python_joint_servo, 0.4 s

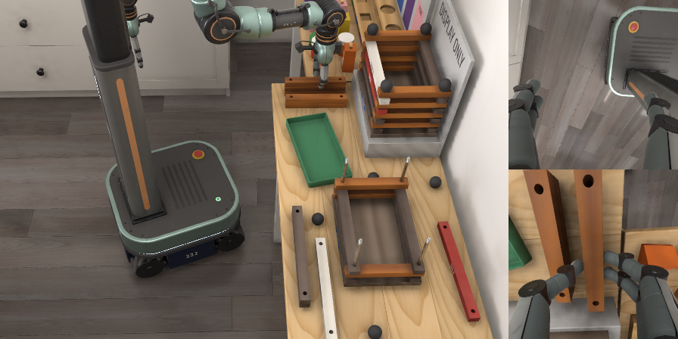R joints 6 1 78 1 -84 -70, 446 -247 854, 0 0 -100, 35 94 0, 23, tips 0 -20 146, 12 20 147, -12 20 147. L joints -41 8 68 13 -27 84, 0 300 677, 0 0 -100, 0 -100 0, 126, tips 0 75 145, 12 -74 147, -12 -74 147. Torso joints 916. Base. Camera -235 -1411 2044, 24 59 -77, 93 -37 1
right.servo_j([0.111, 0.022, 1.361, 0.019, -1.474, -1.219])
right.gripper.move(0.023)
right.move_thumb(0.000, -0.020, 0.146)
right.move_index(0.012, 0.020, 0.147)
right.move_middle(-0.012, 0.020, 0.147)
left.servo_j([-0.717, 0.134, 1.182, 0.221, -0.472, 1.461])
left.gripper.move(0.126)
left.move_thumb(0.000, 0.075, 0.145)
left.move_index(0.012, -0.074, 0.147)
left.move_middle(-0.012, -0.074, 0.147)
torso.move(0.916)
base.move(0.000, 0.000, 0.000)

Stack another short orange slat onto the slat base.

right.gripper.move(0.004)
right.move_thumb(0.000, -0.002, 0.138)
right.move_index(0.012, 0.006, 0.142)
right.move_middle(-0.012, 0.006, 0.142)
